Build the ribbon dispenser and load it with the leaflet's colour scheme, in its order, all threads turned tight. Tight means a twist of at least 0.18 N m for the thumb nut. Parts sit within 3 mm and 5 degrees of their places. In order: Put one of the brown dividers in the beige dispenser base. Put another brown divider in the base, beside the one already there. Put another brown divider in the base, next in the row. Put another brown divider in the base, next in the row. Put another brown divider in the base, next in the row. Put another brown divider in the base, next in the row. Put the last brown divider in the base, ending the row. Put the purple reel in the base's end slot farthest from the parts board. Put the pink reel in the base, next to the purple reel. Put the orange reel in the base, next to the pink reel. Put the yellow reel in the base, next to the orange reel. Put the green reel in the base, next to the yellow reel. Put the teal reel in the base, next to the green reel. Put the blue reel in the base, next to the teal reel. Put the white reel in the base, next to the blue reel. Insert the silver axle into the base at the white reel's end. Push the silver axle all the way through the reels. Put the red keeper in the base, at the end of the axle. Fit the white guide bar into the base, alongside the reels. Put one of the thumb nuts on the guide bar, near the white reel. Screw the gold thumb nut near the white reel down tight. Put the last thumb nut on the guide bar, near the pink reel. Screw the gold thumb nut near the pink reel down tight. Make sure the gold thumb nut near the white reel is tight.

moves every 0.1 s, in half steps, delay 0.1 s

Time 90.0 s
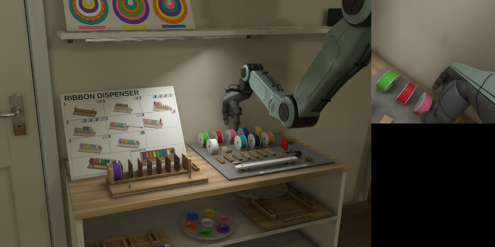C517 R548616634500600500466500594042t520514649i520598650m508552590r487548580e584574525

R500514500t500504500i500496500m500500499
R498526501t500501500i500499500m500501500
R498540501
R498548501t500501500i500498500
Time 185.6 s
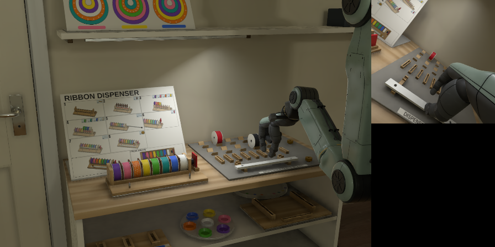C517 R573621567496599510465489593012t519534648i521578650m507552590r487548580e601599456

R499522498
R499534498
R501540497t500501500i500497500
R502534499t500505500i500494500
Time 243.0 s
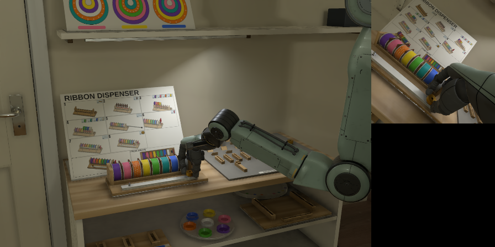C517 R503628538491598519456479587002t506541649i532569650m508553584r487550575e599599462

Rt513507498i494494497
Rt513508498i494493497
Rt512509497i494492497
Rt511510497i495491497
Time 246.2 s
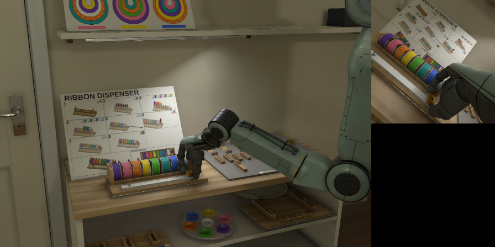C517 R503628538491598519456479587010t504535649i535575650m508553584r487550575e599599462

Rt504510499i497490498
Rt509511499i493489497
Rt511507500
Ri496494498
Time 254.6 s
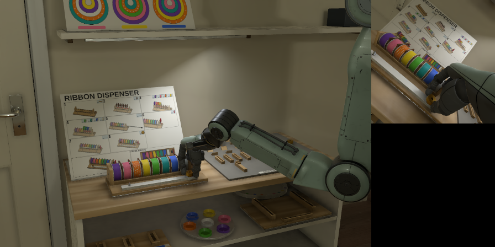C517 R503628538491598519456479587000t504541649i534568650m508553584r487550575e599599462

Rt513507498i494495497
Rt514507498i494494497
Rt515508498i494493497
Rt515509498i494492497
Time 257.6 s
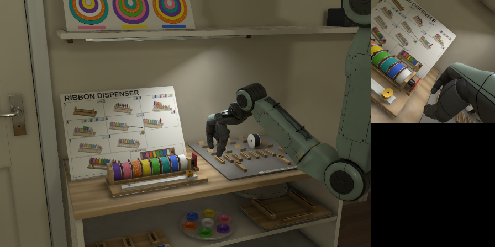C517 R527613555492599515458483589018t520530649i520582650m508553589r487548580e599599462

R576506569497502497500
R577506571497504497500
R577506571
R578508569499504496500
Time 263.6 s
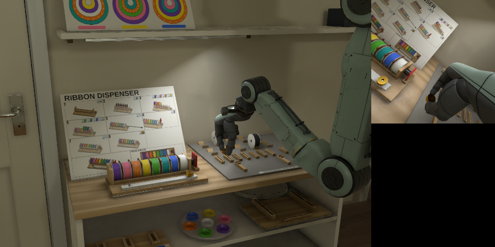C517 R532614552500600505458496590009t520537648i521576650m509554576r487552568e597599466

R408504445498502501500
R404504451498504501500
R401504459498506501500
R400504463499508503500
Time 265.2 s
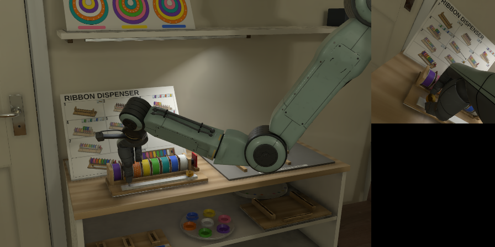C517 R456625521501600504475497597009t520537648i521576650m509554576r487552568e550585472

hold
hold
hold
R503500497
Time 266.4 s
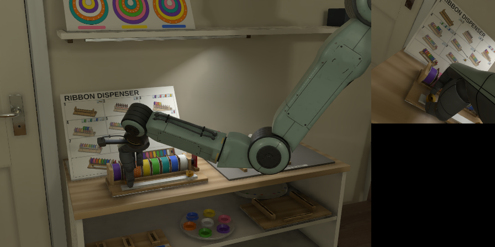C517 R457627521500600504475496597009t519537648i521576650m509554576r487552568e551585472

Rt500499500i500499500
Ri500501500
hold
R500502500503500501500t500499500i500501500
R499500498508500503500
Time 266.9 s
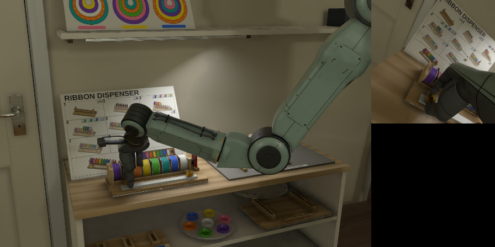C517 R457627521500600505475496597012t519535648i521577650m509554576r487552568e551585472

R501500497513500506500
R500502496517500506500
R500502496517500506500t500501500
R501500497515500505500
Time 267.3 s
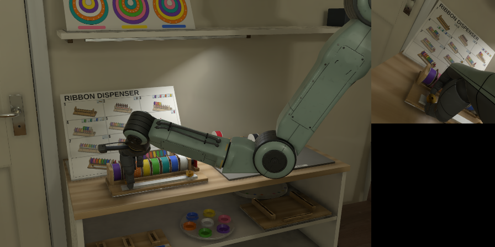C517 R457627520496599517476483595013t519534648i521578650m509554576r487552568e555588469

R501502497
hold
hold
hold
Ri500498500m499498513r500496512
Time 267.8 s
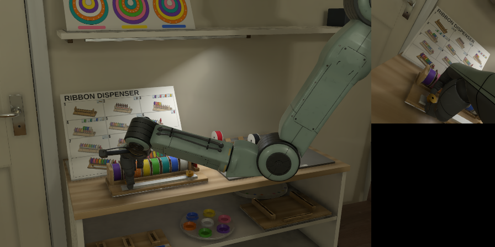C517 R457628520495598520476479595013t519534648i521578650m509554576r487552568e556588468

Ri500496500
hold
Rt500503499i500498499
Rt501507498i501495498m500501498r500501498
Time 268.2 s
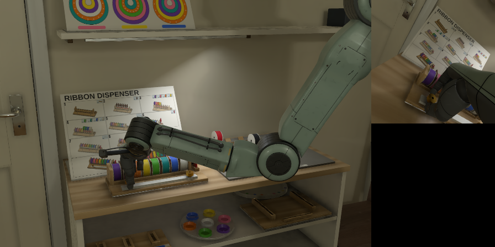C517 R457628520495598520476480595010t519535648i521577650m508552589r487548579e556588468

Rt501510498i501491498m500500496r500500496
hold
R500498500i501491498m500500496r500500497
Rt501509498m500500496r500500497
Rm500500496r500500497
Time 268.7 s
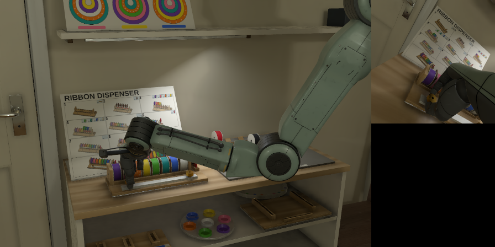C517 R457628520495598520476480595009t519536648i521576650m508552585r487548575e556588468

Rm500500496r500501497
Rm500500496r500501497
hold
Rm500501497r500501497
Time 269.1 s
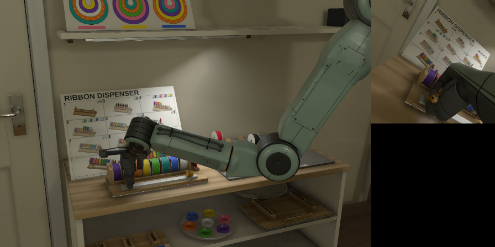C517 R457628520495598520476480595009t519536648i521576650m508553579r487549571e556588468

hold
hold
Rm500501499r500502499
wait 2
Rt501505499i501495499m500499502r500499502
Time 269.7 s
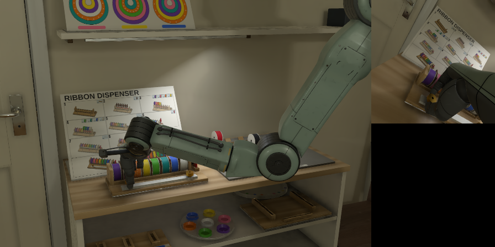C517 R457628520495598520476480595010t519536648i521576650m508554576r487552568e556588468

Rt500496500i500504500m500499503r500498503
Rt498495500i502505500m500499504r500498503
Rt492498500i507502500m500500503r500499503
Rt486503500i513497500m500500503
Rt484508500i514493500r500500502
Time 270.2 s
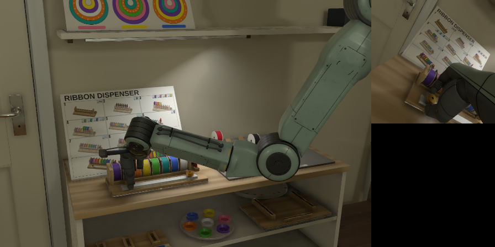C517 R457627520495598520476480595015t514532648i526580650m508553580r487550572e556588468

Rt490509500i510492500m500500502
Rt499509500i502491499r500500501
Rt507511499i496489498m500500501r500500501
Rt509511499i493489497m500500501r500500501
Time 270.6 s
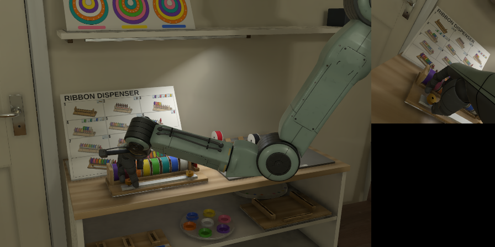C517 R457627520495598520476480595002t502541649i538571650m508553582r487550573e556588468

Rt510507499i495494498r500500501
Rr500500501
Rt511506499i495495497m500500501
Rt512506498i495494497
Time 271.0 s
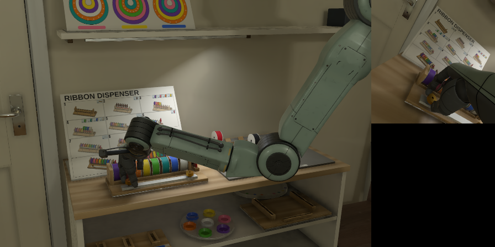C517 R457628520495598520476480595000t505542648i534569650m508553583r487550574e556588468

Rt513507498i494494497
Rt513508498i494493497
Rt512509498i493492497
Rt512510497r500500501
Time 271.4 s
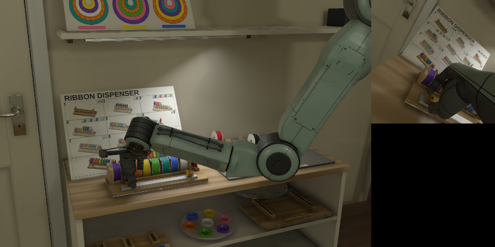C517 R457628520495598520476480595007t512538649i527574650m508553584r487550575e556588468

Ri497490497
Rt504499499i498501499
Rt502496500i499504500
Rt500496500i500505500
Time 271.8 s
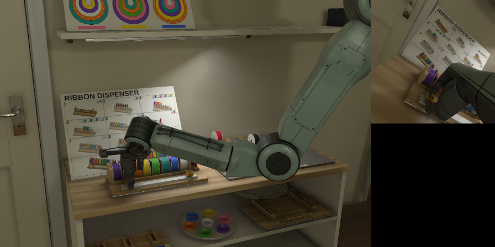C517 R457628520495598520476480595010t518536649i521576650m508553584r487550576e556588468

R500500500t496498500i505503500
Rt489501500i511499500
Rt484506500i514494500
Rt486509500i512491500
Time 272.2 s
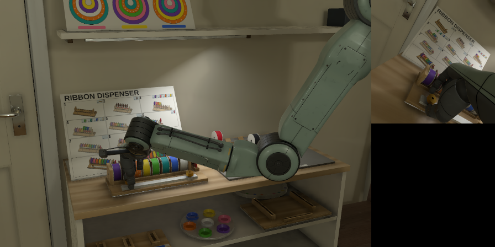C517 R457627520495598520476480595014t511533649i530579650m508553584r487550576e556588468

Rt495509499i505491499
Rt504510499i498490498
Rt509511499i494489497
Rt511507500
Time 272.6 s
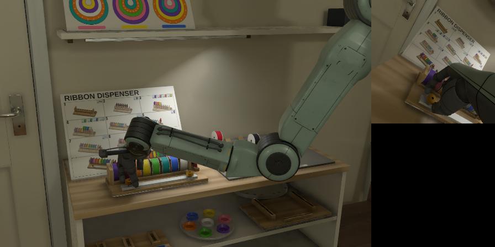C517 R457628520495598520476480595000t502542648i537569650m508553584r487550576e556588468

Ri495494498
Rt510506499i495495498
Rt511506498i494495497
Rt512507498i494494497
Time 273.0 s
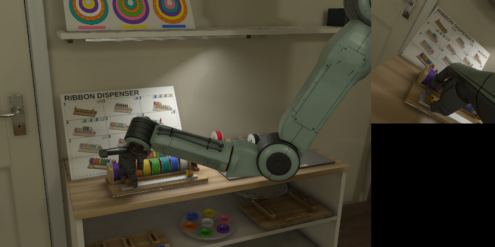C517 R457628520495598520476480595001t506541649i533570650m508553584r487550576e556588468

Rt513507498i494493497
Rt512509498i494492497
Rt512510497i495491497
Rt511511497i496490497
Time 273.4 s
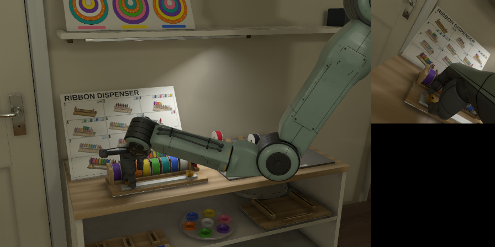C517 R457628520495598520476480595007t512537649i526574650m508553584r487550576e556588468

Rt506499500i497501500
Rt503497500i498503500
Rt502496499i500505499
Rt498497499i503503499
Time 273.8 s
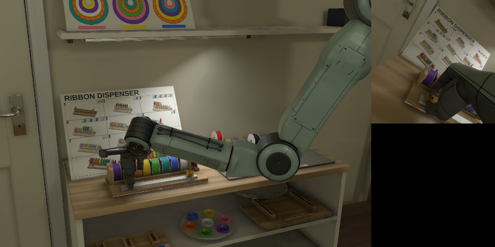C517 R457628520495598520476480595012t519534649i521577651m508553584r487550576e556588468

Rt491500500i509501500
Rt485505500i513496500
Rt485508500i514492500
Rt492509500i508492500
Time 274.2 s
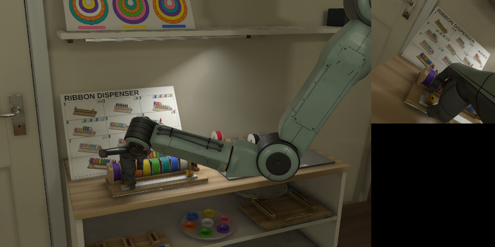C517 R457627520495598520476480595011t507535648i533577650m508553584r487550576e556588468

Rt500509500i500491499
Rt507511499i494489497
Rt510511499i494489497
Rt510507500i496494499
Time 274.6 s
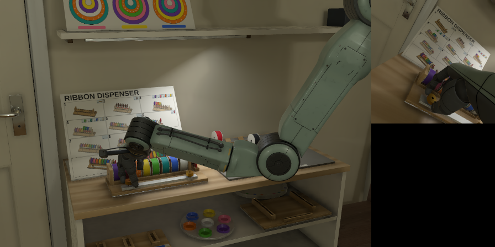C517 R457628520495598520476480595000t503543648i535568649m508553584r487550576e556588468

Rt511506499i496494498
Rt511506499i495495497
Rt511507498i494494497
Rt512507498i494494497
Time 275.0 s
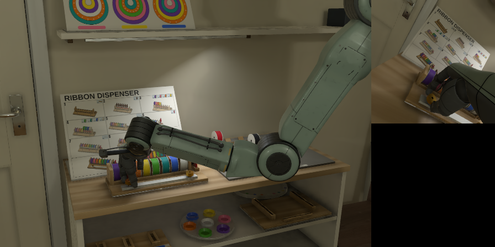C517 R457628520495598520476480595002t507540649i532570650m508553584r487550576e556588468

Rt513508497i494493497
Rt513509497i494492497
Rt512510497i495491497
hold
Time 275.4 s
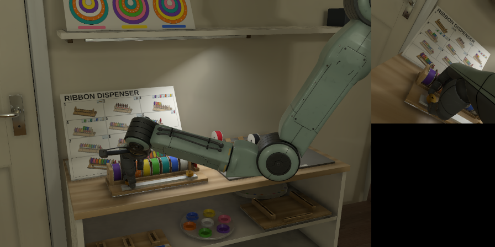C517 R457628520495598520476480595008t514537648i525574650m508553584r487550576e556588468

Rt504498500i498502500
Rt502496500i499505500
Rt500496500i501505500
Rt494498500i506502500
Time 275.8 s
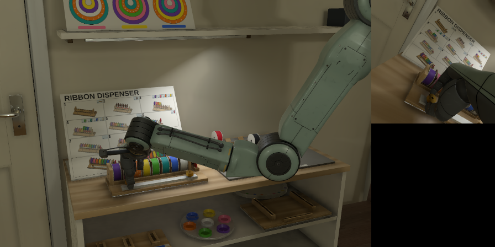C517 R457628520495598520476480595012t519534649i521578651m508553584r487550576e556588468

Rt487503500i512497500
Rt484507500i514493500
Rt488509499i510492499
Rt497509500i504492499
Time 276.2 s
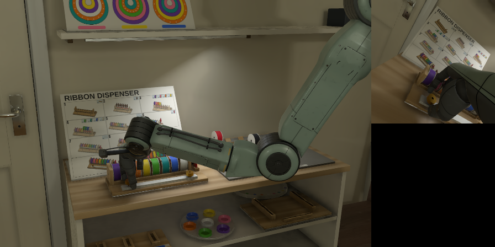C517 R457628520495598520476480595009t504536649i536575651m508553584r487550576e556588468

Rt505510499i497490498
Rt509511499i494489497
Rt510507500i495493498
Rt510506500
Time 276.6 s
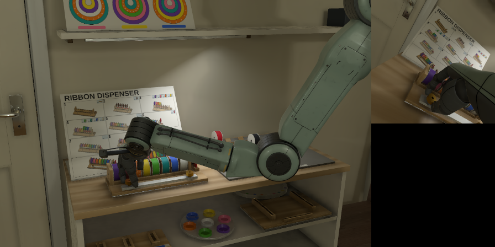C517 R457628520495598520476480595000t504543648i535568650m508553584r487550576e556588468

Rt511506499i495494498
Rt511506498i494495497
Rt512507498i493494497
Rt513508498i494493497
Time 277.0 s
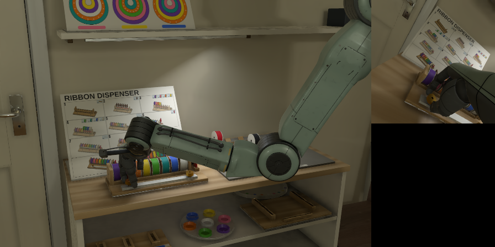C517 R457628520495598520476480595003t507540649i532571650m508553584r487550576e556588468

Rt512509497i494492497
Rt512510497i495491497
Rt511511497
Rt505499500i498501500
